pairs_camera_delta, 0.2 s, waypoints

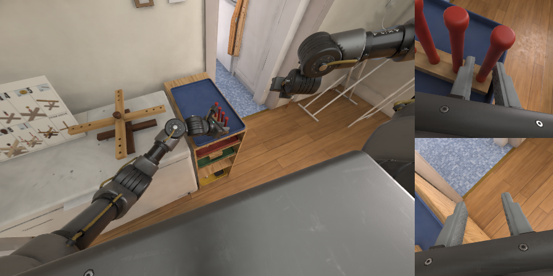R 312 -218 624, 15 -24 96, 98 17 -11, 46. L 88 -58 727, 67 -7 74, 57 68 -45, 25. Base. Head -19 57. Camera 1484, 0 -55 -84

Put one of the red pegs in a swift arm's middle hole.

R: position x=+0 y=+0 z=+0 | L: position x=+2 y=+0 z=+2 | base forward=+0 left=+0 turn_left=+0.0
